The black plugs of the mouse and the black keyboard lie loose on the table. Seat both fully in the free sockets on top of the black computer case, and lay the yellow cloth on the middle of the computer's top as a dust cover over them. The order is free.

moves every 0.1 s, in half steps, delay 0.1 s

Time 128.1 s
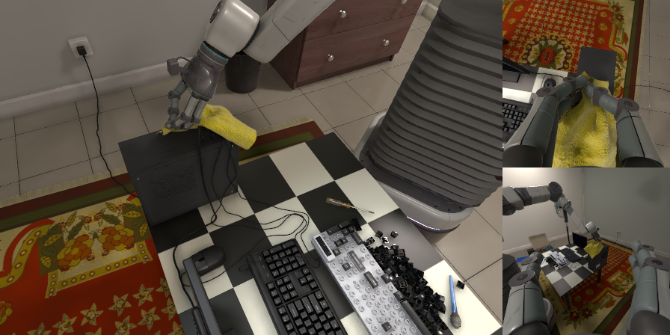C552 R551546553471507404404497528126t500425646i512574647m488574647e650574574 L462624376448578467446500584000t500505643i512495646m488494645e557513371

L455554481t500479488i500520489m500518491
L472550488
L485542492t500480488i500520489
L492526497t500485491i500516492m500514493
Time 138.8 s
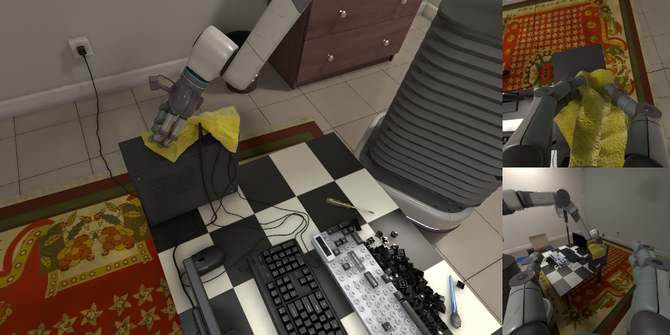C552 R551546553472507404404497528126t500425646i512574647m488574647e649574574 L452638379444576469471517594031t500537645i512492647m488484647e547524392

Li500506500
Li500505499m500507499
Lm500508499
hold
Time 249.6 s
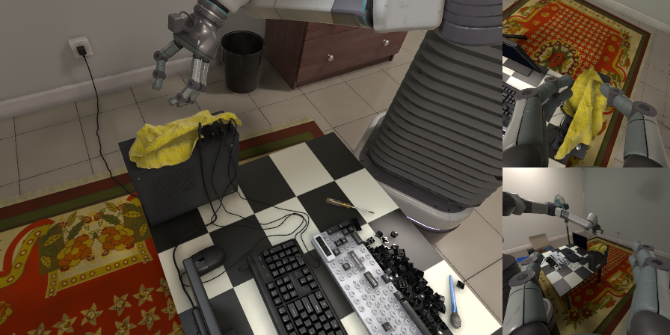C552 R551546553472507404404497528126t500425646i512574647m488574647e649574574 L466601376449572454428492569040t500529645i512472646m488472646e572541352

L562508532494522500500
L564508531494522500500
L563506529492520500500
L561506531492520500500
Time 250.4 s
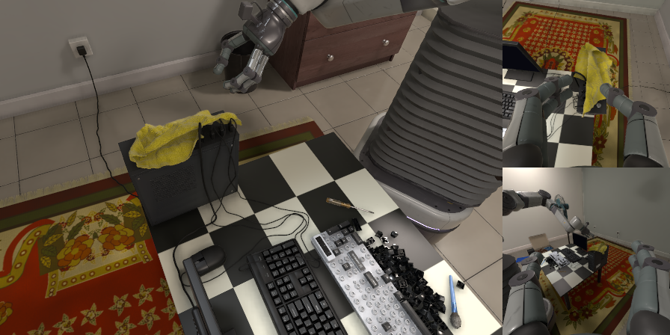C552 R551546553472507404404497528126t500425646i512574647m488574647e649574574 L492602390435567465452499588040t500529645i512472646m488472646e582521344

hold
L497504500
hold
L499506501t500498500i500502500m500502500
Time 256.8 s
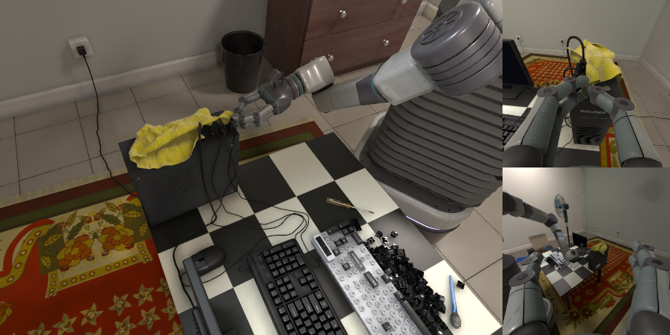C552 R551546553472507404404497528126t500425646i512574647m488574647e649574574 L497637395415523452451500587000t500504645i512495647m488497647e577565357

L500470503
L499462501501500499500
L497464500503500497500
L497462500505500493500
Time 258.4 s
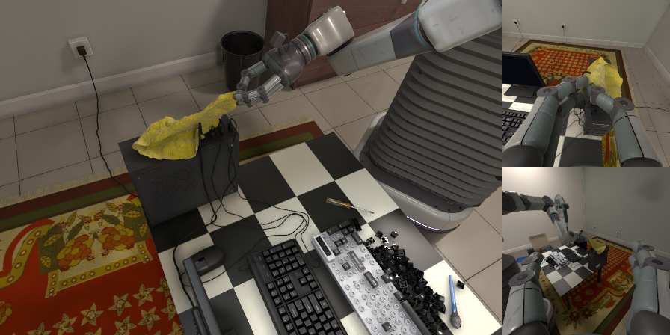C552 R551546553472507404404497528126t500425646i512574647m488574647e649574574 L499612385421541455450500587000t500504645i512495647m488497647e579532345

L506518462
L504524466
L503530470
L502536476
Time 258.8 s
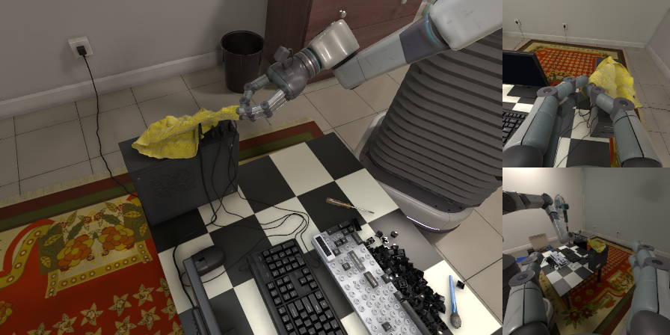C552 R551546553472507404404497528126t500425646i512574647m488574647e649574574 L501616378421541455450500587000t500504645i512495647m488497647e580528344

L502538482
L500542489
L499544493
L499542496
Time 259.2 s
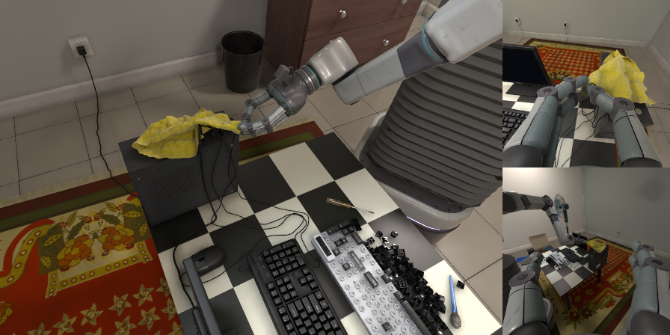C552 R551546553472507404404497528126t500425646i512574647m488574647e649574574 L502623374421541455450500587000t500504645i512495647m488497647e580531345

L499538496
L499524499
hold
hold
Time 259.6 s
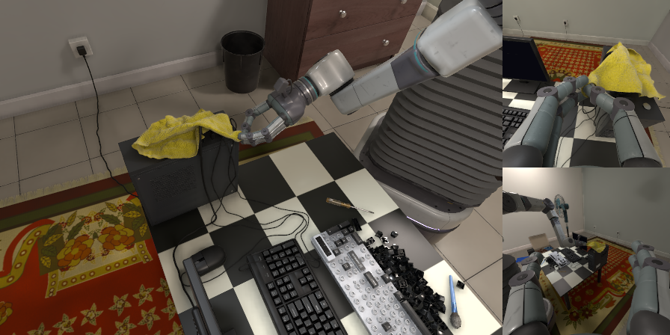C552 R551546553472507404404497528126t500425646i512574647m488574647e649574574 L502629374421541455450500587000t500504645i512495647m488497647e579537345

L499514501500502500500
L500526503
L501530504
L501524504
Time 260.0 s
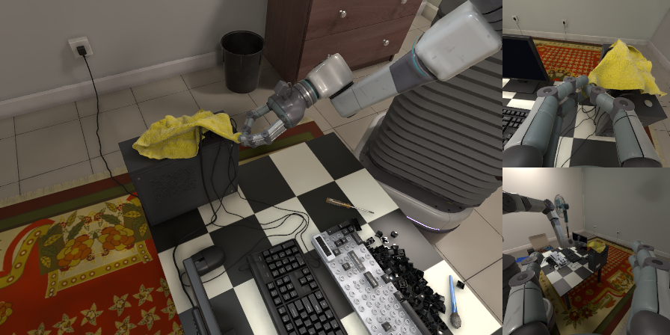C552 R551546553472507404404497528126t500425646i512574647m488574647e649574574 L502632374420541455451500587000t500504645i512495647m488497647e579538346

L500516503
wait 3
Lt500479486i500516491m500518489
Lt500500496i500497498m500497497
L499502499501498499500t500526500i500475500m500478499
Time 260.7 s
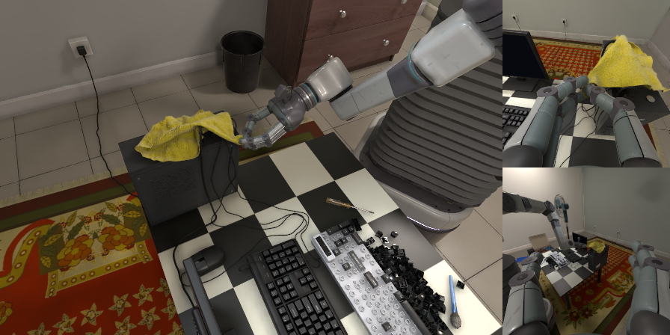C552 R551546553472507404404497528126t500425646i512574647m488574647e649574574 L503634375420541455451500587000t500504645i512495647m488497647e579541346

Lt500532501i500468501m500471500
Lt500532502i500469501m500471501
Lt500519500i500482500m500478500
Li500493500m500488500
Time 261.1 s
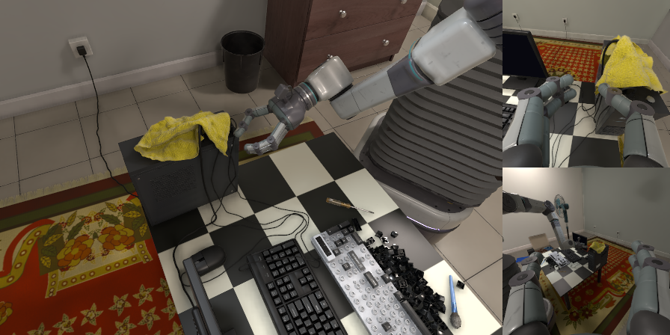C552 R551546553472507404404497528126t500425646i512574647m488574647e649574574 L503634375421541455450500587042t500531646i512469647m488474647e579541346

L500504500t500503500i500498500
L517496506m500498500
L536486516
L546476520501500499500
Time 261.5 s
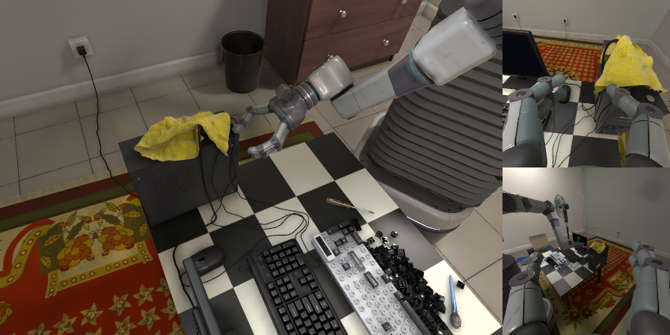C552 R551546553472507404404497528126t500425646i512574647m488574647e649574574 L504633375421541455450500587060t500539646i512462647m488462647e579540346

L545470519502502496500
L539462516505502490500
L532452514506502486500
L525448512509504483500e517412492
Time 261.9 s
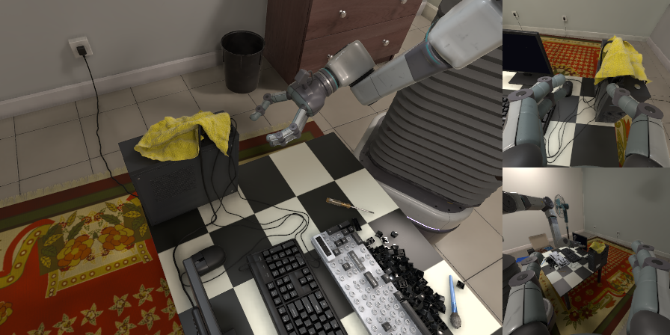C552 R551546553472507404404497528126t500425646i512574647m488574647e649574574 L514626379422545457451500587060t500539646i512462647m488462647e580531344

L524446514509504483500
L522446512509504483500
L524448511508504482500
L519454509508502485500
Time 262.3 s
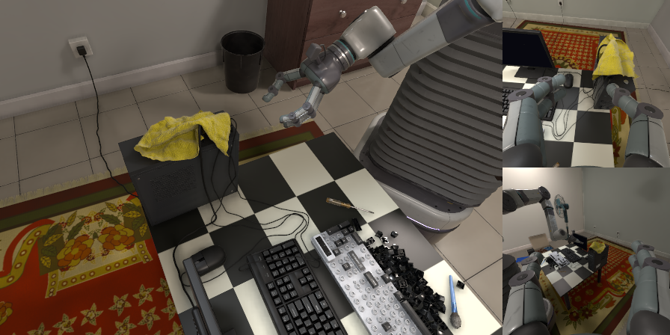C552 R551546553472507404404497528126t500425646i512574647m488574647e649574574 L520614382427556462454500589060t500539646i512462647m488462647e584514343

L514466509508502488500
L507482505
hold
L497504500
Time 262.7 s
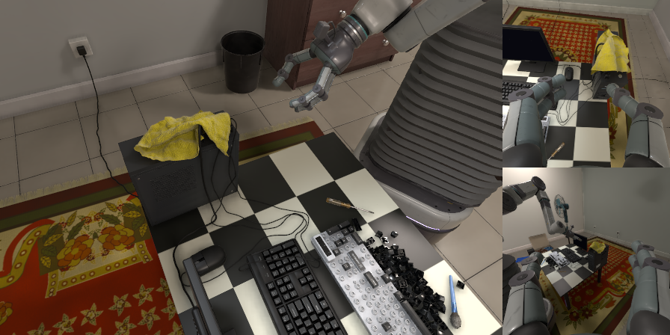C552 R551546553472507404404497528126t500425646i512574647m488574647e649574574 L524606384431564466455499589060t500539646i512462647m488462647e589501344

hold
hold
R497502500
hold
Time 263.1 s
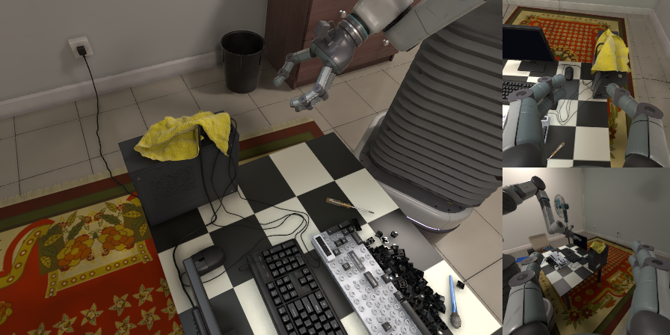C552 R551546553472507404404497528126t500425646i512574647m488574647e649574574 L524606384431564466455499589060t500539646i512462647m488462647e589501344

hold
hold
hold
hold
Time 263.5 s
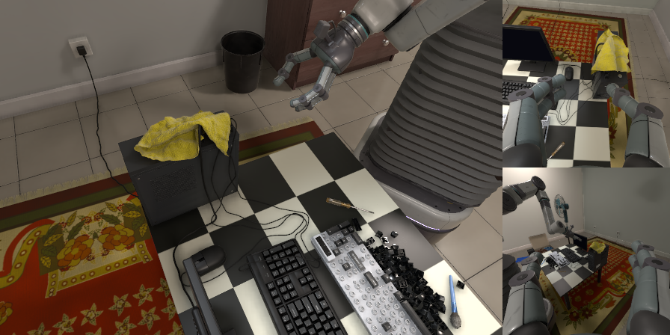C552 R551546553472507404404497528126t500425646i512574647m488574647e649574574 L524606384431564466455499589060t500539646i512462647m488462647e589501344

hold
hold
hold
hold
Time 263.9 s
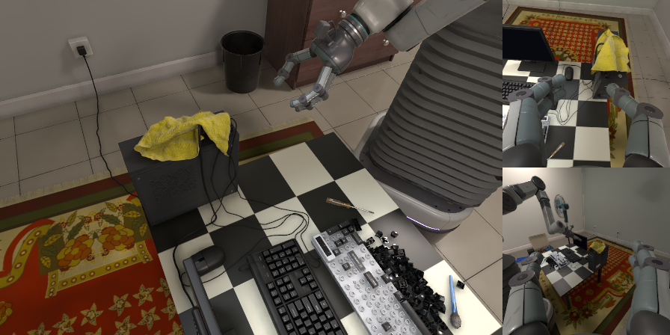C552 R551546553472507404404497528126t500425646i512574647m488574647e649574574 L524606384431564466455499589060t500539646i512462647m488462647e589501344

done
